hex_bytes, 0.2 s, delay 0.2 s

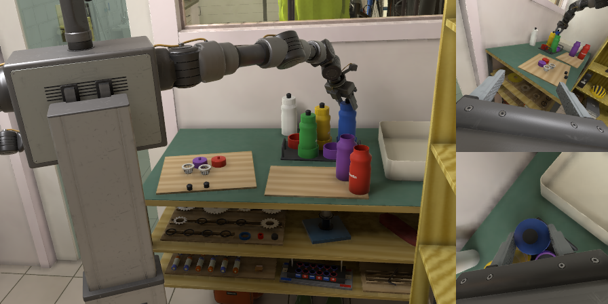R 433 639 1787, 41 85 35, 65 0 -76, 56. L -618 629 1579, 88 17 43, 44 0 -90, 96. Base. Camera 830, -3 41 91, 100 7 0

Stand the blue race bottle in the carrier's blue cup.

7DA803835800800800934800800800800800800215800800800
